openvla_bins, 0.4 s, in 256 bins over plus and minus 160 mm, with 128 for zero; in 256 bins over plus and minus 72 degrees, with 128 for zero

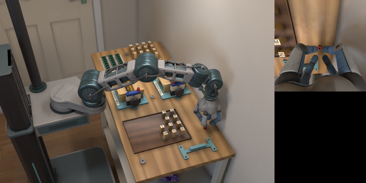R 335 140 1444, 5 72 69, 89 28 -37, 26, tips 0 -23 158, 23 0 157, 0 23 157, -23 0 158. Base. Camera 1141, 0 -74 -68

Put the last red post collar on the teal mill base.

128 133 133 128 128 128 43 128 128 128 128 128 128 128 128 128 128 128 128 128 128 128
